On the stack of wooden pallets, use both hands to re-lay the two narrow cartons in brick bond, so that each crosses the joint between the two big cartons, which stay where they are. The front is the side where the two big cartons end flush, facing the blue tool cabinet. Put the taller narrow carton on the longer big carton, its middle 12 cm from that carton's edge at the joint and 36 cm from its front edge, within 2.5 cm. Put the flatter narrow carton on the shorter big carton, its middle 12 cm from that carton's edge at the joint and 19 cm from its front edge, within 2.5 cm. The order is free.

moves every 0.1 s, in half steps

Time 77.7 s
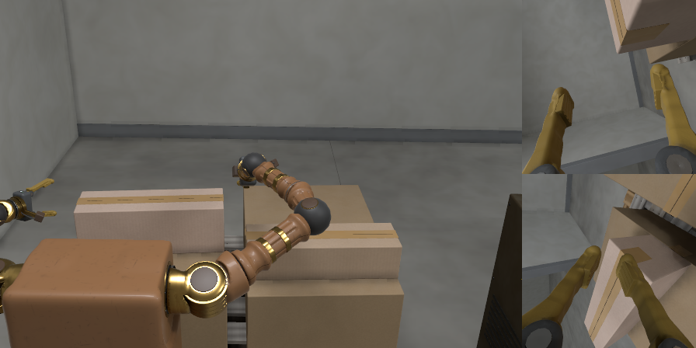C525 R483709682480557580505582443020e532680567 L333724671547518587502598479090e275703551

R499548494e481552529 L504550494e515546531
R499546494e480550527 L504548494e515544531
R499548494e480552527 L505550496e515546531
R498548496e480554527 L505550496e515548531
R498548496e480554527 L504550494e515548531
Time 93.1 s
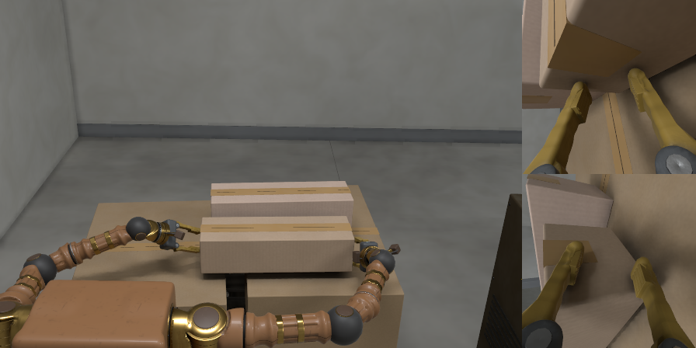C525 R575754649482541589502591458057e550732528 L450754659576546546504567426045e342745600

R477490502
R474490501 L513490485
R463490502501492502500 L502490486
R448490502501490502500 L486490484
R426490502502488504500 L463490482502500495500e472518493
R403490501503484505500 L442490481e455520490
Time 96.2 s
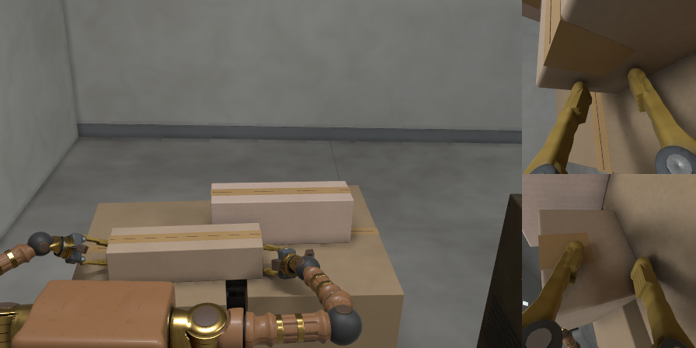C525 R505763649448537577505591459057e550733529 L379762651575545549508567426045e286749567

R556462498500500500540 L455462484502498499540
R558436492496500500540 L457436478500500504540e494484496
R559416490491500500540 L461414474501500511540
R554402483481500498531 L465402472499500521536
R546396476474500497500 L470396470498500528500
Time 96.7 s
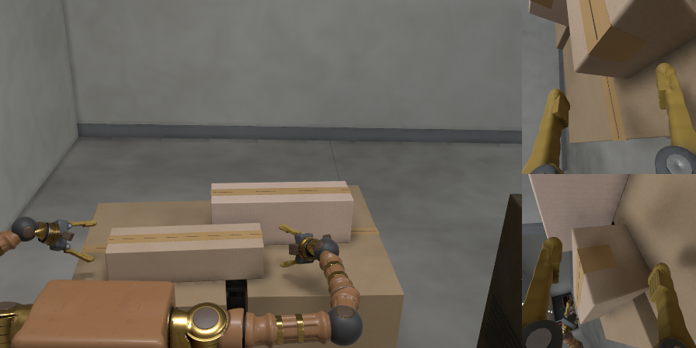C525 R518748648447542574505588453100e550732528 L369746646571550549503567426100e281742562

R537392471468500498500 L475396470498500532500
R530394470465500497500 L476398472498500532500
R523412474470500497500 L480416476498500528500
R515436480477500498500 L485438483497500521500
R507464488 L490466489
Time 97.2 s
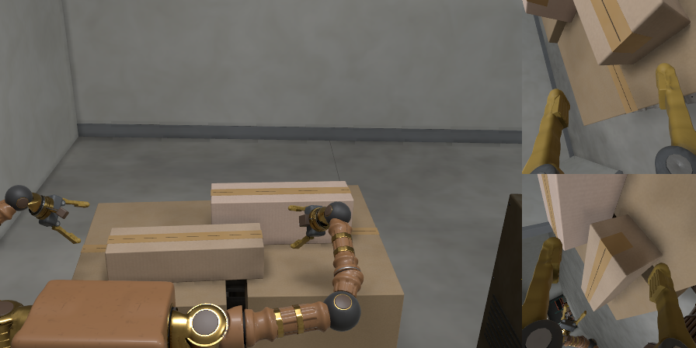C525 R524729643449558563507576436100e549726534 L364729641559565548490565425100e283730566

R504484494493500499500 L496484495499500507500
R500494496 L498496496
hold
hold
hold
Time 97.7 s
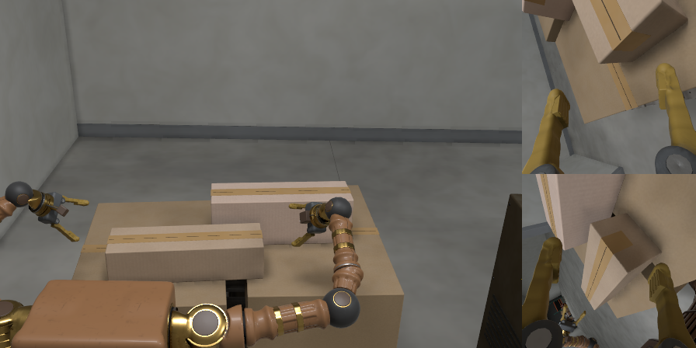C525 R525728643449560562508575434100e549724535 L364728641558566548488564424100e284728567

hold
hold
hold
hold
hold
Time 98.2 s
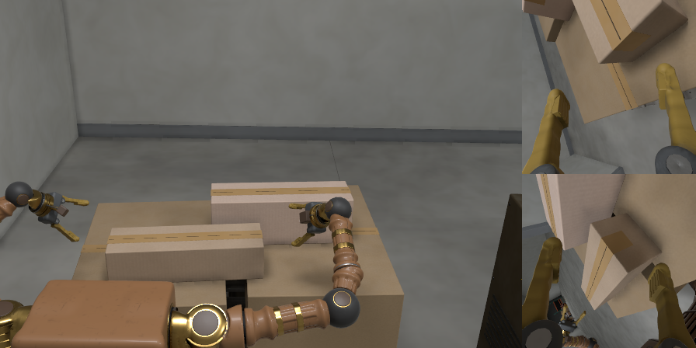C525 R525728643449560562508575434100e549724535 L364728641558566548489564424100e284728567

done
